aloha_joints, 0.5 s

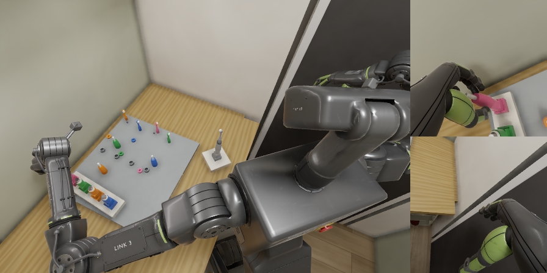R joints 68 105 -27 136 -70 78 -156, 284 -317 350, 0 0 -100, 96 29 0, 96, tips 15 -12 123, 21 106 124, 4 106 125, -13 107 122, -28 104 102. L joints -9 71 25 94 43 -82 50, 393 639 157, -1 0 -100, -55 -83 0, 30, tips 16 -24 124, 23 -69 125, 7 -69 125, -10 -40 66, -22 -39 59. Torso joints 420. Base. Camera -83 285 848, 54 -22 -81, -31 -95 5
[-0.161, 1.236, 0.431, 1.649, 0.743, -1.438, 0.879, 0.31, 0.016, -0.024, 0.124, 0.023, -0.069, 0.125, 0.007, -0.069, 0.125, -0.010, -0.040, 0.066, -0.022, -0.039, 0.059, 1.182, 1.831, -0.475, 2.381, -1.214, 1.368, -2.731, 1.00, 0.015, -0.012, 0.123, 0.021, 0.106, 0.124, 0.004, 0.106, 0.125, -0.013, 0.107, 0.122, -0.028, 0.104, 0.102, 0.420, 0.000, 0.000, 0.000]

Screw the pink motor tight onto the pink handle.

[-0.060, 1.281, 0.280, 1.636, 0.704, -1.518, 1.096, 0.29, 0.015, -0.026, 0.124, 0.023, -0.067, 0.125, 0.007, -0.067, 0.125, -0.010, -0.040, 0.066, -0.021, -0.039, 0.059, 1.182, 1.831, -0.476, 2.380, -1.214, 1.368, -2.732, 1.00, 0.015, -0.012, 0.123, 0.021, 0.106, 0.124, 0.004, 0.106, 0.125, -0.013, 0.107, 0.122, -0.028, 0.104, 0.102, 0.420, 0.000, 0.000, 0.000]
